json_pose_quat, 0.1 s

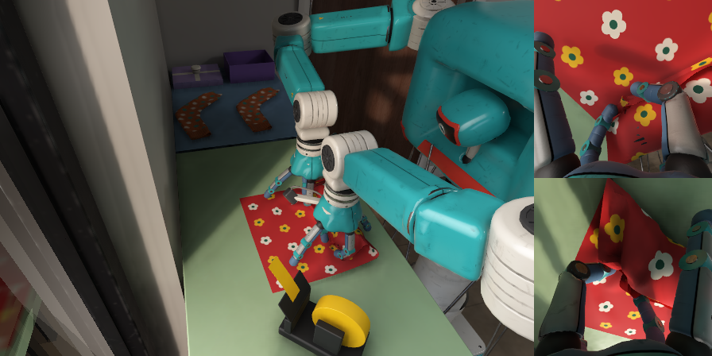R 387 -103 22, 0 1 -100, 27 96 1, 21, tips 0 -19 123, 87 0 116, 0 15 123, -87 0 116. L 388 42 20, -1 -1 -100, 23 -97 1, 25, tips 0 21 123, 87 0 116, 0 -18 122, -87 0 115. Camera 628 428 528, -21 -76 -62, -96 27 1
{"right": {"position": [0.387, -0.103, 0.022], "rotation": [0.000, 0.135, 0.991, 0.005], "gripper": 0.021, "thumb": [0.000, -0.019, 0.123], "index": [0.087, 0.000, 0.116], "middle": [0.000, 0.015, 0.123], "ring": [-0.087, 0.000, 0.116]}, "left": {"position": [0.388, 0.042, 0.020], "rotation": [0.005, 0.993, 0.114, -0.005], "gripper": 0.025, "thumb": [0.000, 0.021, 0.123], "index": [0.087, 0.000, 0.116], "middle": [0.000, -0.018, 0.122], "ring": [-0.087, 0.000, 0.115]}}

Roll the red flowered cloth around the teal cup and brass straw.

{"right": {"position": [0.387, -0.106, 0.032], "gripper": 0.042, "thumb": [0.000, -0.028, 0.123], "index": [0.093, 0.000, 0.112], "middle": [0.000, 0.028, 0.124], "ring": [-0.097, 0.000, 0.109]}, "left": {"position": [0.390, 0.046, 0.031], "gripper": 0.041, "thumb": [0.000, 0.028, 0.123], "index": [0.097, 0.000, 0.109], "middle": [0.000, -0.028, 0.124], "ring": [-0.096, 0.000, 0.109]}}
